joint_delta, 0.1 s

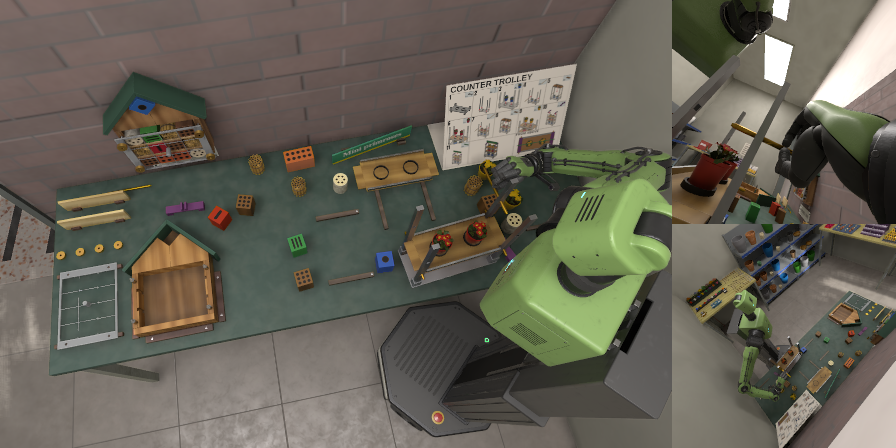R joints -41 59 84 88 47, 252 -310 260, 39 86 -34, 22 27 94, 0, tips 17 37 106, 19 55 108, 7 43 70, -9 34 65. Torso joints 802. Base. Camera 235 401 1381, 24 -30 -92, -79 -61 -1

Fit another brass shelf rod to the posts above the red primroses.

R483487512511484501t500504498i501496497m500500501r500500500
